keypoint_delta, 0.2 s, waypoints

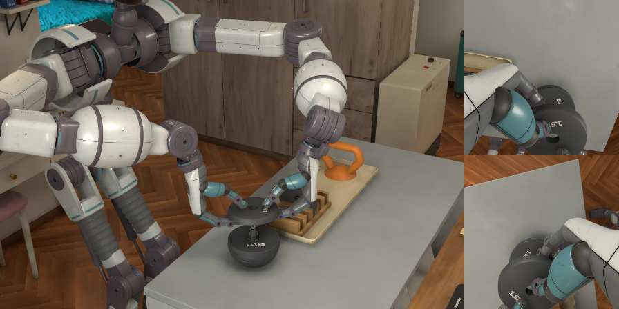R -16 846 1378, 86 49 17, -48 87 -9, 22, tips 21 38 153, 35 80 155, 9 81 156. L 75 850 1395, -86 47 -17, -46 -88 -9, 13, tips 21 -43 152, 29 -75 154, 6 -78 155. Base. Camera 1004, -1 45 89, 100 3 0

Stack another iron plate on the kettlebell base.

R496500500492515498508485502t500500500i498492498m500489496 L499497501507515501496493499t505473490i500521491m500512495 B500500500
